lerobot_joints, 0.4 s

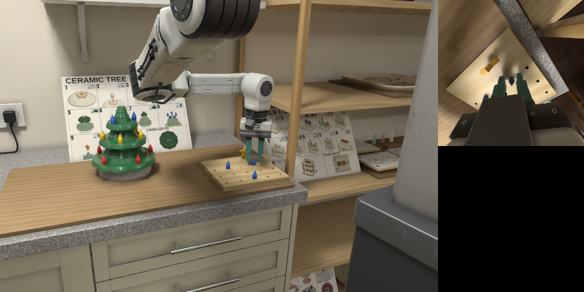R joints -3 63 93 88 -63 -86 -48, 650 -348 51, 0 0 -100, -63 -78 0, 25. Torso joints 593. Base. Camera -157 291 450, 80 -50 -34, -52 -85 2
{"j1.pos": -3.2, "j2.pos": 63.3, "j3.pos": 93.4, "j4.pos": 88.2, "j5.pos": -63.2, "j6.pos": -86.1, "j7.pos": -47.8, "grip.pos": 27, "t1.pos": 592.7, "forward.pos": 0.0, "left.pos": 0.0, "turn_left.pos": 0.0}

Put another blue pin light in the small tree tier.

{"j1.pos": -3.3, "j2.pos": 62.4, "j3.pos": 93.7, "j4.pos": 87.3, "j5.pos": -62.7, "j6.pos": -85.2, "j7.pos": -47.0, "grip.pos": 21, "t1.pos": 592.8, "forward.pos": 0.2, "left.pos": 0.1, "turn_left.pos": 0.0}
